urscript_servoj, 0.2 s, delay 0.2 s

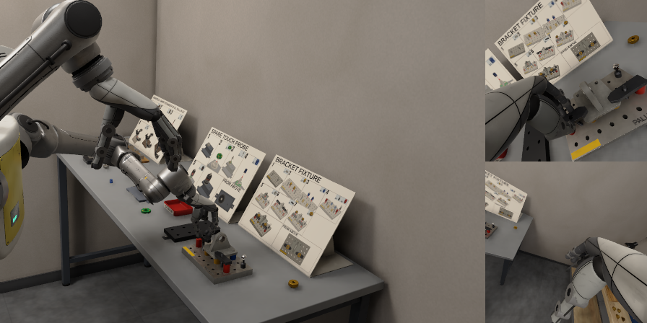R joints 12 110 36 103 -72 96 -153, 400 -396 541, 0 0 -100, 100 0 0, 104, tips 9 -10 133, 25 112 135, 7 113 135, -11 113 131. L joints 50 57 -65 118 31 -86 93, 638 248 81, 0 0 -100, -93 -36 0, 17, tips 15 -32 135, 26 -65 136, 6 -66 135, -11 -47 60. Torso joints 768. Base. Camera 380 -1227 815, 23 92 -31, 97 -22 7
servoj([0.2085, 1.9120, 0.6365, 1.8016, -1.2609, 1.6683, -2.6680]) # right
rq_move(0) # right
set_thumb([0.009, -0.010, 0.133]) # right
set_index([0.025, 0.112, 0.135]) # right
set_middle([0.007, 0.113, 0.135]) # right
set_ring([-0.011, 0.113, 0.131]) # right
servoj([0.8733, 0.9933, -1.1317, 2.0646, 0.5443, -1.5082, 1.6290]) # left
rq_move(212) # left
set_thumb([0.015, -0.032, 0.135]) # left
set_index([0.026, -0.065, 0.136]) # left
set_middle([0.006, -0.066, 0.135]) # left
set_ring([-0.011, -0.047, 0.060]) # left
set_torso([0.768])
set_base([0.000, 0.000, 0.0000])

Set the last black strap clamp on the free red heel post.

servoj([0.8629, 0.9862, -1.1377, 2.0517, 0.5292, -1.4963, 1.6296]) # left
rq_move(248) # left
set_thumb([0.015, -0.046, 0.131]) # left
set_index([0.025, -0.057, 0.134]) # left
set_middle([0.006, -0.061, 0.133]) # left
